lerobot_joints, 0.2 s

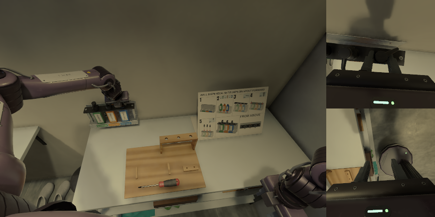R joints 94 72 -114 131 -74 -15 35, 325 -278 231, 2 -4 -100, -92 -38 -1, 50. L joints 91 53 -115 78 -47 -16 -42, 629 408 223, 43 19 -88, 41 -91 0, 31. Torso joints 920. Base. Head 16 47. Camera 133 22 810, 65 19 -73, 28 -96 0
{"right_j1.pos": 93.6, "right_j2.pos": 72.0, "right_j3.pos": -114.4, "right_j4.pos": 131.0, "right_j5.pos": -74.2, "right_j6.pos": -15.2, "right_j7.pos": 34.7, "right_grip.pos": 46, "left_j1.pos": 90.8, "left_j2.pos": 53.4, "left_j3.pos": -115.4, "left_j4.pos": 77.8, "left_j5.pos": -47.2, "left_j6.pos": -15.9, "left_j7.pos": -41.7, "left_grip.pos": 28, "t1.pos": 919.7, "forward.pos": 0.0, "left.pos": 0.0, "turn_left.pos": 0.0, "pan.pos": 16.0, "tilt.pos": 47.0}

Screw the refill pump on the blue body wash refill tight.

{"right_j1.pos": 93.6, "right_j2.pos": 71.9, "right_j3.pos": -114.4, "right_j4.pos": 130.9, "right_j5.pos": -74.4, "right_j6.pos": -15.1, "right_j7.pos": 34.8, "right_grip.pos": 46, "left_j1.pos": 93.8, "left_j2.pos": 58.9, "left_j3.pos": -121.2, "left_j4.pos": 78.0, "left_j5.pos": -36.0, "left_j6.pos": -1.1, "left_j7.pos": -71.6, "left_grip.pos": 24, "t1.pos": 919.0, "forward.pos": -0.1, "left.pos": 0.0, "turn_left.pos": 0.0, "pan.pos": 16.0, "tilt.pos": 47.0}
